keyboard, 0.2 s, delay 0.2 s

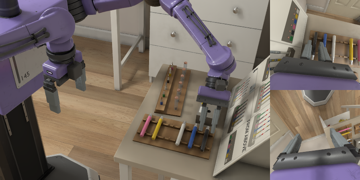R -178 620 743, 0 100 0, 52 0 85, 94. L 216 802 806, -21 77 -61, -95 0 33, 25. Base. Camera 856, 0 63 78, 100 1 0

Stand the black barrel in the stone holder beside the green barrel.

L> f5
